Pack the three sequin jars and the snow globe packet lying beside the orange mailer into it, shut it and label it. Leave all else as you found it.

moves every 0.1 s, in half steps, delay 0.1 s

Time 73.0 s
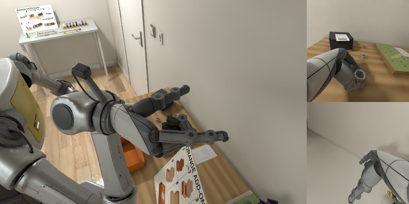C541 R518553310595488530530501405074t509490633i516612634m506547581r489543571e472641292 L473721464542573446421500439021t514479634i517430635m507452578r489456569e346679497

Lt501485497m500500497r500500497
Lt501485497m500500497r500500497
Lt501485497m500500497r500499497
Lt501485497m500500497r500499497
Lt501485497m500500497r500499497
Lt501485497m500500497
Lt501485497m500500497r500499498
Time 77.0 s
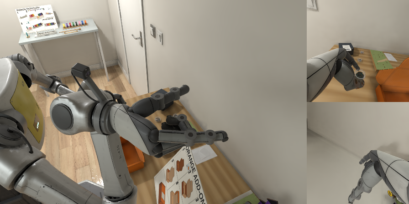C541 R517553309595488530530501405074t509490633i516612634m506547581r489543571e472641292 L447690453545573449424501435021t514478634i517430635m507451568r489453560e329673503

L466472475t500485497e513462538
L473470479500504500500t500485497e559378612
L494468497500512500500t500485497e579340629
L514474497500514503500t500485497e572388578
L519494454500506503500t500485497e576494504
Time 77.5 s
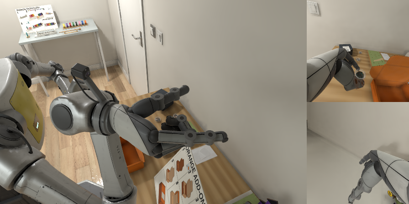C541 R517553310595488530530501405074t509490633i516612634m506547581r489543571e472641292 L441682448544573448423501436021t514478634i517430635m507451568r489453560e337654520

L517516411501496501500t500485497e587582447
L516524391501490501500t500485497e592614413
L515526389501486501500t500485497e587610395
L513528391501486501500t500485497e580596385
L513528391503486503500t500485497e573582378
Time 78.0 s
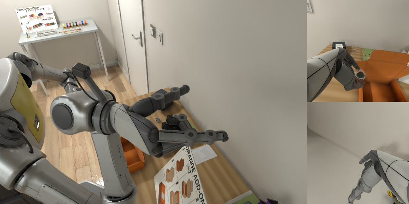C541 R518553310595488530530502405074t509490633i516612634m506547581r489543571e473641292 L446685427545574450426500433021t514478634i517430635m507451568r489453560e358670506

L512528392503486503500t500485497e565568374
L512528392501486501500t500485497e554556374
L511528397501486501500t500485497e546544377
L509524406501488501500t500485497e536532390
L507516429501492501500t500485497e524518417
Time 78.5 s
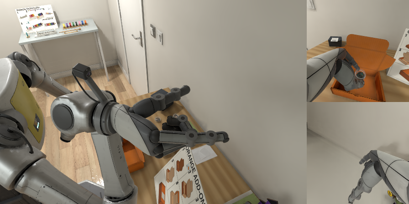C541 R518553309595488530530502405074t509490633i516612634m506547581r489543571e472641292 L450694398550576458436500423021t514478634i517430635m507451568r489453560e374688472

L503510453500494500500t500485497e516510446
L500504480t500485497
L497500497t500485497
Lt500485497
Lt499485497
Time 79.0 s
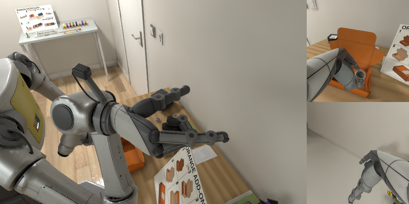C541 R518553309595488530530501405074t509490633i516612634m506547581r489543571e473641292 L452697386552576461440501420021t514478634i517430635m507451568r489453560e378691459

Lt499485497
Lt499485497
Lt499485497
Lt499485497
Lt499485497
Lt499485497
Lt499485497
Lt499485497
Lt499485497
Lt499485497
Lt499485497
Lt499485497
Lt499485497
Lt499485497
Lt499485497
Lt499485497
Lt499485497
Lt499485497
Lt499485497
Lt499485497
Lt499485497
Lt499485497
Lt499485497
Lt499485497
Lt499485497
Lt499485497
Lt499485497
Lt499485497
Lt499485497
Lt499485497
Lt499485497
Lt499485497
Lt499485497
L501500501t499485497
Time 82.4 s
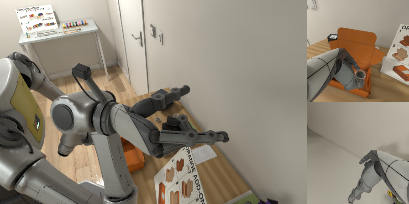C541 R518553309595488530530501405074t509490633i516612634m506547581r489543571e472641292 L452697386551576461439500421021t514478634i517430635m507451568r489453560e378691459

L517510511t498485497
L534520519t498485497
L543532525t498485497e512488525
L543540525t498485497
L530550518t498485497
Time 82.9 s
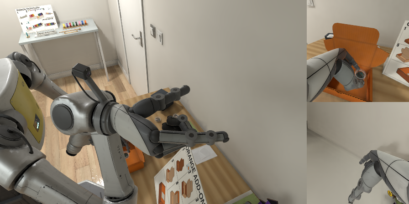C541 R518553309595488530530501405074t509490633i516612634m506547581r489543571e472641292 L460702390551577461439500421021t514478634i517430635m507451568r489453560e379690462

L513558510t498485497e492500511
L501558504t498485497
L497552503t498485497
L496542501t498485497
L497530500t498485497
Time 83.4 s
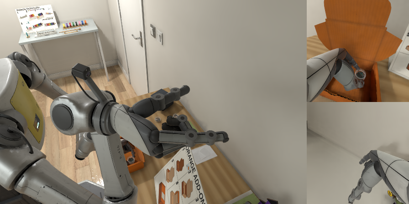C541 R518553309595488530530501405074t509490633i516612634m506547581r489543571e472641292 L463717392551577461439500420021t514478634i517430635m507451568r489453560e377690465

L497514500t498485497
Lt498485497
Lt498485497
Lt498485497
Lt498485497
Lt498485497
Lt498485497
Lt498485497
Lt498485497
Lt498485497
Lt498485497
Lt498485497
Lt498485497
Lt498485497
Lt498485497
Lt498485497
Lt498485497
Lt498485497
Lt498485497
Lt498485497
Lt498485497
Lt498485497
Lt498485497
Lt498485497
Lt497485497
Lt497485497
Lt497484497
Lt497484497
Lt497484497
Lt498491498i501508498
Lt500499500i500501500
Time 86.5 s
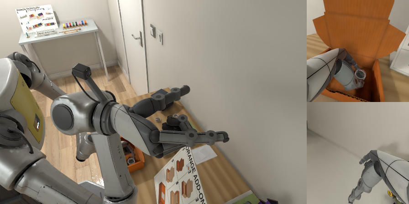C541 R518553309595488530530501405074t509490633i516612634m506547581r489543571e472641292 L463720392551576461439500421021t514478634i517430635m507451568r489453560e375691464

Lt500501500i500499500
hold
Lt500501500
Li500499500
Lt499504500i500496500
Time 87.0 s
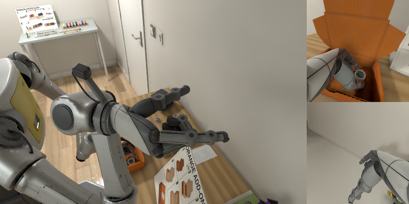C541 R518553309595488530530501405074t509490633i516612634m506547581r489543571e472641292 L463720392551576461439500421024t514480634i517428635m507451568r489453560e375691464

Lt499507500i500489500m500501505r500502504
Lt499505500i500490500m500501506r500503507
Lt500501500m500500506r500503507
Lm500500506r500501506
Lt501497500m500501506r500500504
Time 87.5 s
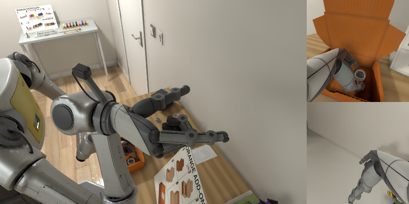C541 R518553309595488530530501405074t509490633i516612634m506547581r489543571e472641292 L463720392551576461439500421034t513485634i517417636m507452574r489457567e375691464

L499488501r500500503e511494505
L499460501e517492505
L493436504t500499500m500500501e516494504
L485418510t500499500e513494504
L468422522501496501500e500498508
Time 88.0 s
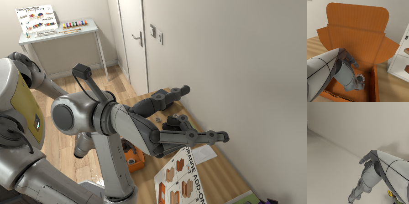C541 R518553309595488530530501405074t509490633i516612634m506547581r489543571e472641292 L463711393551576461439500421031t513483634i517417636m507453580r489457571e378690465

L441444541501490501500e473504516
L422466558501486501500e448508528
L419482572501484501500e437506537
L432494585501484504500e437498548
L457502597501484504500e445486560
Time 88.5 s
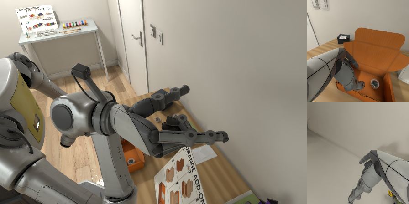C541 R518553309595488530530501405074t509490633i516612634m506547581r489543571e472641292 L446699407554578467448500415031t513482634i517417636m507453580r489457571e368690472

L485508605503484503500e456476566
L511512607503486503500e469470567
L526512606503488503500e479466565
L530512604503490503500e484462563
L535512603501492501500e487460560
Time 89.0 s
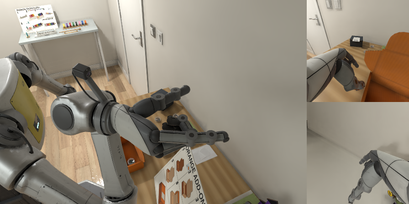C541 R518553310595488530530501405074t509490633i516612634m506547581r489543571e472641292 L447702435555580475459500409031t513482634i517417636m507453580r489457571e357684489

L546512600501494501500e497458555
L557510594503498503500e511456549
L570508584503504503500e524454545
L582506573501510501500e536454540
L592502560501516501500e547456532
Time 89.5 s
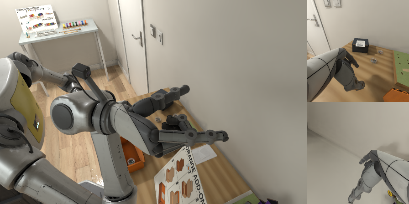C541 R518553310595488530530501405074t509490633i516612634m506547581r489543571e472641292 L462706460553582476459500409031t513482634i517417636m507453580r489457571e357672504

L597500546501520501500e558458523
L601498533501522501500e567462514
L594498521501522501500e564468506
L572496511501518501500e552474500
L547496506501514499500e537482499
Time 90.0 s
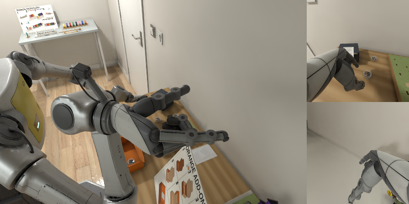C541 R518553310595488530530501405074t509490633i516612634m506547581r489543571e472641292 L488707470546583468443500418031t513482634i517417636m507453580r489457571e372662510

L520498502
hold
hold
hold
hold
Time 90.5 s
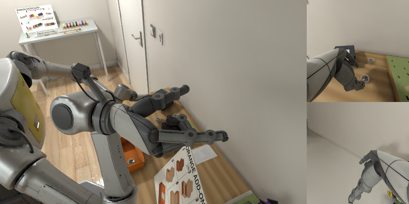C541 R518553310595488530530501405074t509490633i516612634m506547581r489543571e472641292 L492706471545583466439500420031t513482634i517417636m507453580r489457571e376659510

hold
hold
L497500497
hold
L497498500
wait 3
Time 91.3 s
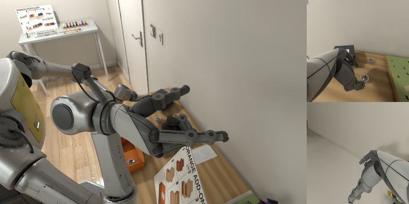C541 R518553310595488530530501405074t509490633i516612634m506547581r489543571e472641292 L492707470545583466439500420031t513482634i517417636m507453580r489457571e376659510

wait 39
L508516500t500502500i500497500
L517534500t499506500i500494500
L518540498i500494500
L515536495500500500500
L511532494
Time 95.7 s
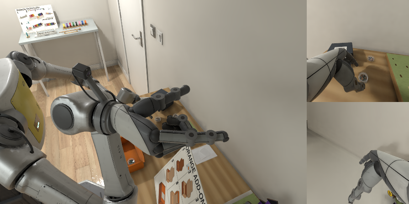C541 R518553310595488530530501405074t509490633i516612634m506547581r489543571e472641292 L496714470545583466439500420039t512487634i517411636m507453580r489457571e378662506

L508528494e515510481
L508526494e515508484
L508522494
L501512496
L499502499
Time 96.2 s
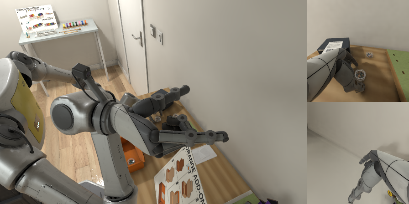C541 R518553310595488530530501405074t509490633i516612634m506547581r489543571e472641292 L499721468544583466439500420040t512488634i517410636m507453580r489457571e381666502

hold
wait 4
L497496503
hold
hold
hold
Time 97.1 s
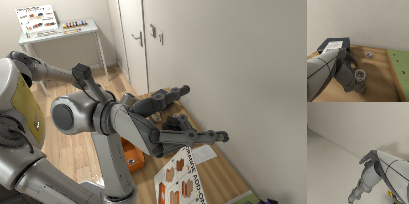C541 R518553310595488530530501405074t509490633i516612634m506547581r489543571e472641292 L499721469545583466439500420040t512488634i517410636m507453580r489457571e381666502

hold
Lt500498500
Lt501495500i500504500
Lt501495500i500505500
hold
Li499505500
Lt500499500i500505500
Lt500498500i500505500
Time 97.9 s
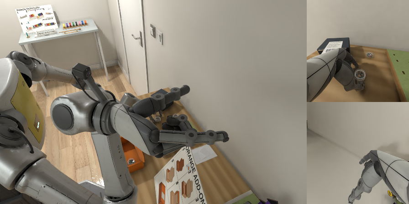C541 R518553310595488530530501405074t509490633i516612634m506547581r489543571e472641292 L499721469545583466439500420031t513483634i516417636m507453580r489457571e381666502

Lt500497500i500506500
Lt501497500i500505500
Lt501496500i500505500
Lt501496500i500506500
Lt501496500i500506500
